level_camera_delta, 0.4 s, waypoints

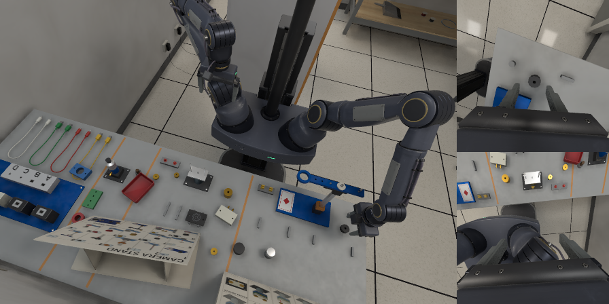R 8 648 649, 0 100 0, -96 0 29, 110. L 539 931 274, 0 100 9, -3 9 -100, 55. Base. Camera 1002, 6 85 53, 100 -7 0

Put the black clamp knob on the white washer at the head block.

L499555499500500500500 B500500500
